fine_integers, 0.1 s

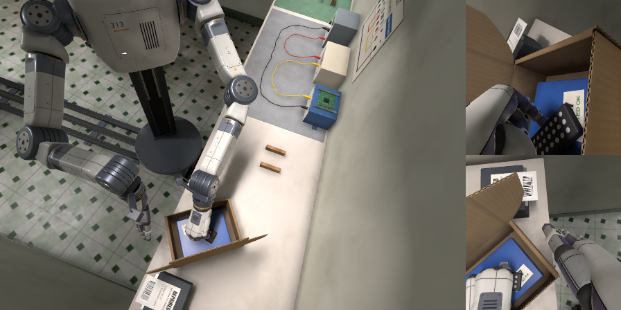R 651 -90 997, 17 69 -70, 29 -71 -64, 29, tips 56 104 74, 27 144 97, 5 153 102, -17 145 97, -40 123 85. L 722 -8 850, 27 21 -94, -62 78 0, 25, tips 15 -19 124, 15 -72 126, 6 -45 62, -10 -43 56, -22 -42 51. Base. Camera 831 -33 1720, -36 26 -90, 39 91 10
65147,-9026,99722,-23600,-2707,-3389,2923,5579,10417,7393,2654,14376,9700,489,15305,10194,-1736,14479,9728,-3971,12305,8526,72158,-774,85008,-9244,26527,1606,2501,1456,-1853,12443,1514,-7200,12561,645,-4507,6231,-997,-4337,5581,-2192,-4161,5091,0,0,0

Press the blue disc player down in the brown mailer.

65147,-9040,99672,-23598,-2705,-3385,2918,5579,10445,7403,2654,14375,9703,489,15307,10190,-1802,14457,9801,-3968,12303,8529,72146,-716,84883,-9249,26530,1632,2963,1459,-1456,12440,1519,-7602,12558,648,-4509,6223,-1019,-4284,5526,-2123,-4078,5184,0,1,-1
